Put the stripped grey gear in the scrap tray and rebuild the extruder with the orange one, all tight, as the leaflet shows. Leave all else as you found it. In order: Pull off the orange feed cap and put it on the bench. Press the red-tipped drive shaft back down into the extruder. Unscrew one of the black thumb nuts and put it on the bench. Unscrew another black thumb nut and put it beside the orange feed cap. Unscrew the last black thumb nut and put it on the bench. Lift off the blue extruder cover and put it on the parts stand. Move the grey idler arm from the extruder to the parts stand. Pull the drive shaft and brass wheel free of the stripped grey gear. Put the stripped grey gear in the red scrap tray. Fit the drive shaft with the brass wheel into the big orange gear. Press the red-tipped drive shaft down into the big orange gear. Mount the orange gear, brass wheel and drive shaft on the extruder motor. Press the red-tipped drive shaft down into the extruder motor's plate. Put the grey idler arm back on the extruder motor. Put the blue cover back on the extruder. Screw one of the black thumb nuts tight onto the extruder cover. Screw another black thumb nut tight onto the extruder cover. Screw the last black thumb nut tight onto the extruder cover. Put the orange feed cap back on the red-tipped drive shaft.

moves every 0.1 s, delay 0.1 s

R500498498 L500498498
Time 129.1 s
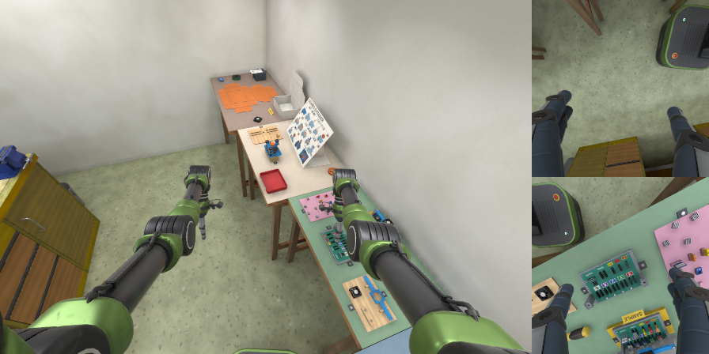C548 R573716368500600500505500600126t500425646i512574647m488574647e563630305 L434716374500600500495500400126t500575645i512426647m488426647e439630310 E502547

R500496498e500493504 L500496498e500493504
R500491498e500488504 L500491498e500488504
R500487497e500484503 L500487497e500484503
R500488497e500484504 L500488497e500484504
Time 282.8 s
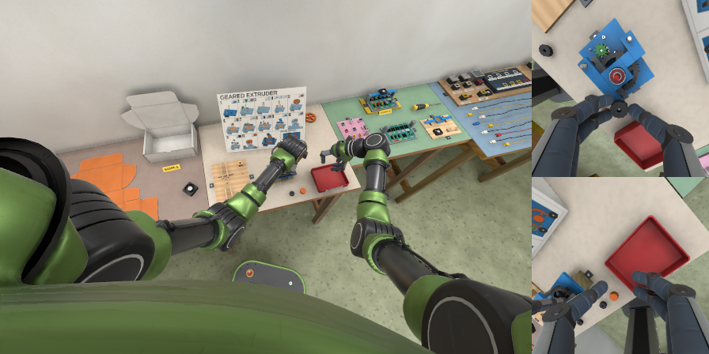C564 R567710363481598510588521457033t500474646i512524647m488524647e567646269 L529714363499600498550503587018t500518645i512483646m488483646e468650280 E513563

Lt500486494i500511496m500511496
L499499499t500486494i500511496m500512496
Lt500486494i500511496
Lt500485494i500512496m500512496
hold
L498499499
Lm500513495
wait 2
L498499499500479500500
L498499499500458500500t500484493i500513495
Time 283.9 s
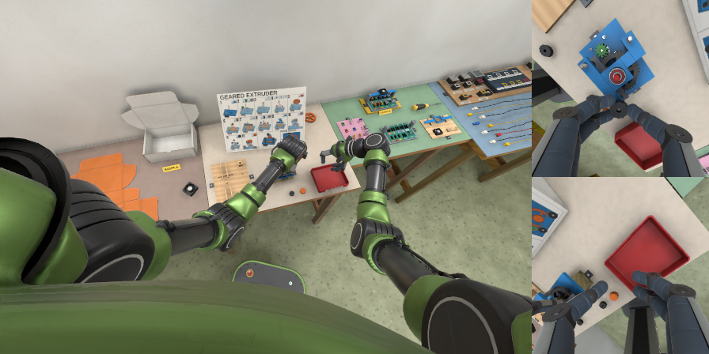C564 R567711363481598510588521457033t500474646i512524647m488524647e567646269 L529714362499600498549503587015t500517644i512485646m488485646e468650280 E513563

L498499499500440500500t500481492i500514494m500515494
L498499499501433500500
L498499499501430501500t500482492i500513495
L498499499501429501500t500484494i500511496m500514495
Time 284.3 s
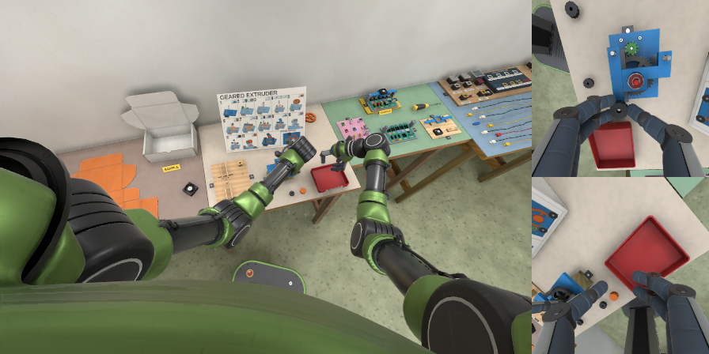C564 R567710363481598510588521457033t500474646i512524647m488524647e567646269 L528714362501600496487504599014t500516644i512486645m488484646e472649282 E513563

L498499499501429501500t500483493
L498499499501429501500i500513495m500515494
L498499499501429501500t500487495i500509497m500511496
L498498499500429501500t500488496
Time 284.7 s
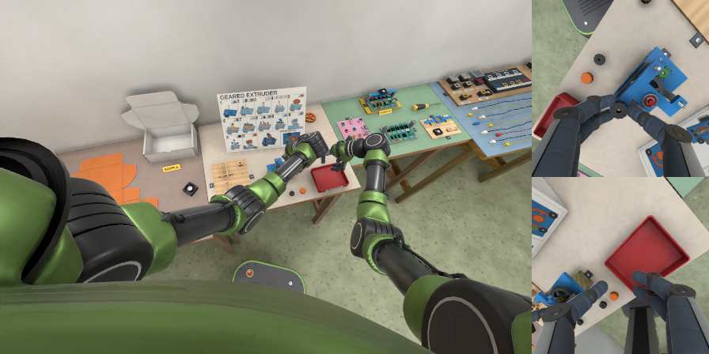C564 R567710363481598510588521457033t500474646i512524647m488524647e567646269 L528714362503600498419503559015t500516644i512485645m488484646e481642289 E513563

L498498499500430500500t500486494i500510496m500512495
L498498499500430500500t500484494i500512496m500514495
L498499499500430500500t500483493i500512495
L499498498499429500500
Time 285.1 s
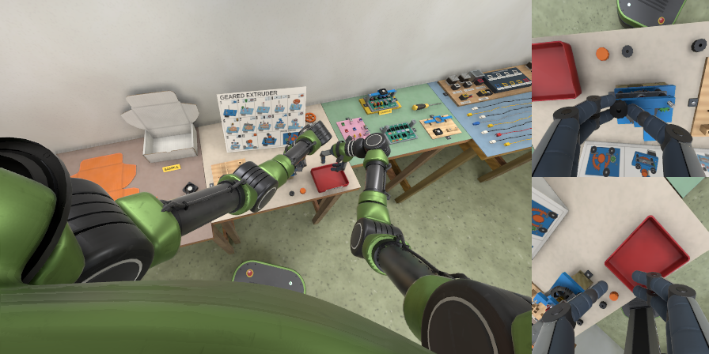C564 R567711363481598510588521457033t500474646i512524647m488524647e567646269 L528714362503600501401503483015t500517644i512485646m488484646e489631301 E513563

L499498498499429500500t500484493
L499498497499429500500
L499499498500429499500
L499499498500429499500
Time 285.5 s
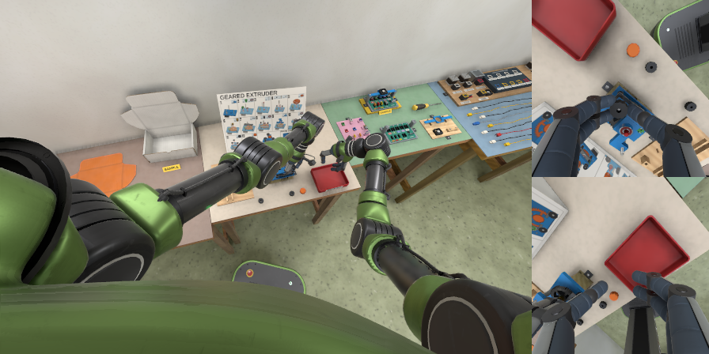C564 R567711363481598510588521457033t500474646i512524647m488524647e567646269 L528714362501600503443503418015t500516644i512485645m488484646e492620312 E513563

L499499498500429499500
L499499498500429498500
L499499499500429498500
L499499499500429498500
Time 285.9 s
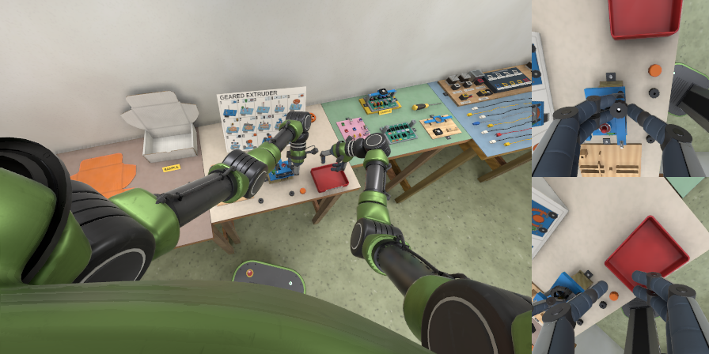C564 R567710363481598510588521457033t500474646i512524647m488524647e567646268 L529714362498600503529504404015t500516644i512485645m488485646e480632306 E513563

L499499499500428498500
L499499500500428498500
L499499500501428498500
L499499500501429498500
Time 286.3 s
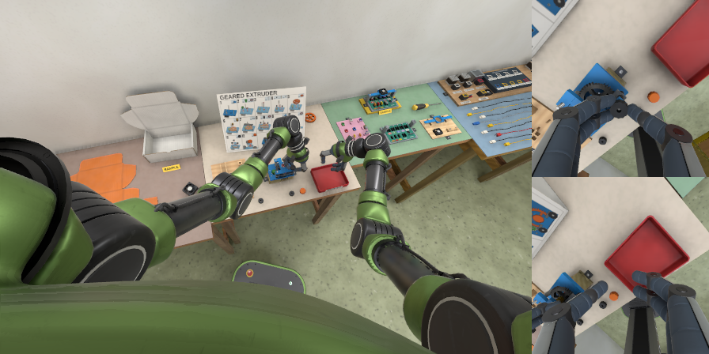C564 R567710363481598510588521457033t500474646i512524647m488524647e567646268 L529714362496600501589504455015t500517644i512485645m488485646e472642296 E513563

L499499500501429499500
L498499500502429499500t500483493m500514494
L498499500502430499500i500512495
L498499500502432499500t500485494i500511496m500512495
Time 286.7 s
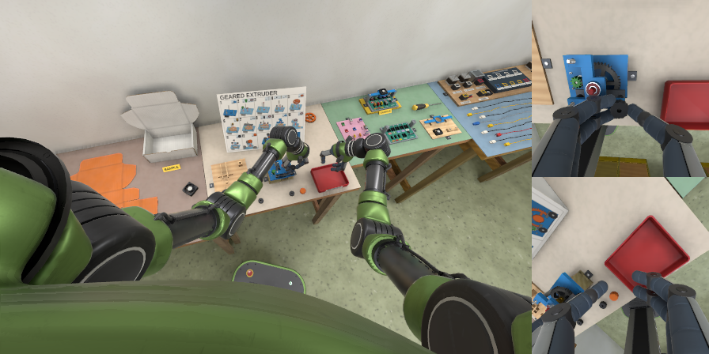C564 R567711363481598510588521457033t500474646i512524647m488524647e567646268 L529714362496600498594505533015t500517644i512486645m488485645e467649285 E513563

L499499500502448498500t500494498i500504499m500505499
L499500500503468499500t500501500i500499500m500499500
Lt500501500i500498500m500498500
Lt500502500i500497500m500497500
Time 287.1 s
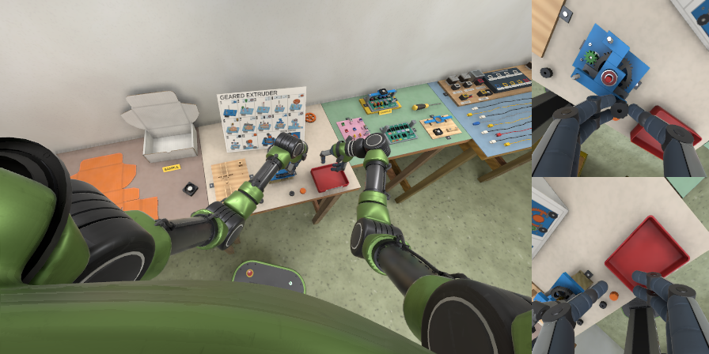C564 R567710363481598510588521457033t500474646i512524647m488524647e567646269 L529714362498600498570503572018t500519644i512484645m488484646e467650281 E513563

hold
Li500498500
L500499500500500499500
hold
Lt500499500
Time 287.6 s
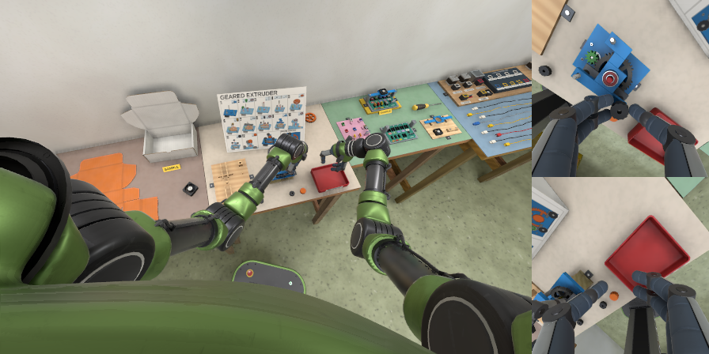C564 R567711363481598510588521457033t500474646i512524647m488524647e567646269 L529714362498600498569503572021t500520644i512482645m488482646e467650280 E513563

hold
L499499499500508500500
L499499498500528500500
L499499498500548501500
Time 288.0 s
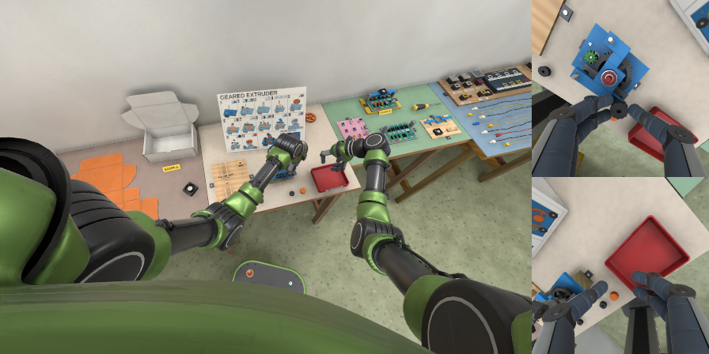C564 R567710363481598510588521457033t500474646i512524647m488524647e567646269 L529714362498600498575503566021t500520644i512482645m488481646e467650281 E513563

L499499499500562500500
L500498499500567499500
L500498499500570499500
L500498498500571499500t500498499
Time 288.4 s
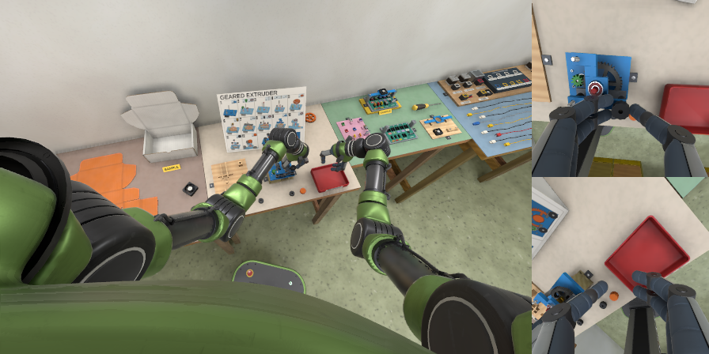C564 R567710363481598510588521457033t500474646i512524647m488524647e567646269 L529714362496600500599504509022t500521645i512482645m488481646e467648286 E513563

L500498498500571499500
L499498498499571499500
L499498498499570499500t500498499
L498498499499570500500t500498499
